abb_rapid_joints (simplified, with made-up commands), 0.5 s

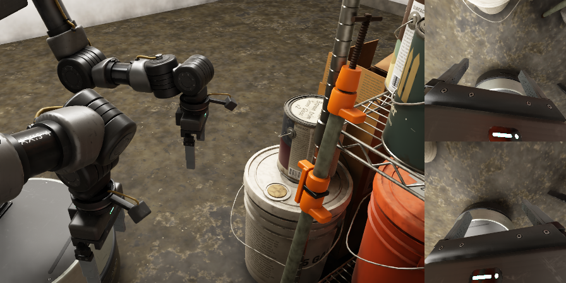R joints 63 29 -95 104 -78 -27 163, 414 -194 515, 0 0 -100, 0 -100 0, 110. L joints 15 -4 -12 88 -1 -104 13, 501 165 490, 0 0 -100, 0 -100 0, 110. Torso joints 524. Camera 678 -615 1085, -14 80 -58, 98 17 0
T_ROB_R: MoveAbsJ [63.0,29.5,-94.8,104.2,-77.6,-27.1,162.7], v10, fine, tool0;
T_ROB_R: g_MoveTo 110.0;
T_ROB_L: MoveAbsJ [15.5,-3.5,-11.5,88.2,-1.2,-104.0,13.2], v10, fine, tool0;
T_ROB_L: g_MoveTo 110.0;
Set_torso [523.7];

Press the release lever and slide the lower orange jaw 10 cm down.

T_ROB_R: MoveAbsJ [63.8,29.6,-94.6,105.3,-78.5,-26.5,163.8], v100, fine, tool0;
T_ROB_L: MoveAbsJ [15.7,-3.6,-11.6,89.2,-1.0,-105.3,13.1], v100, fine, tool0;
Set_torso [471.8];
